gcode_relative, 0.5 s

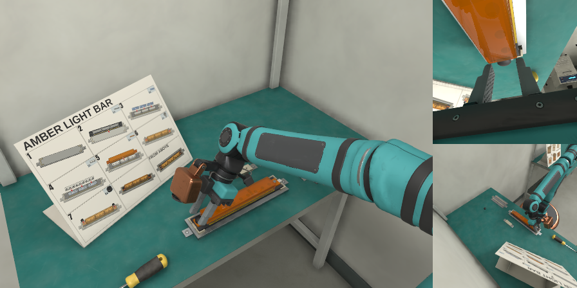R 500 98 47, 4 55 -83, -100 8 0, 34. Camera 26 399 732, 62 -47 -63, -61 -79 -1

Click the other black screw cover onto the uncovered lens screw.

G91 G1 X12.5 Y-87.0 Z40.4 A0.5 B-0.2 C-22.8 S39.9
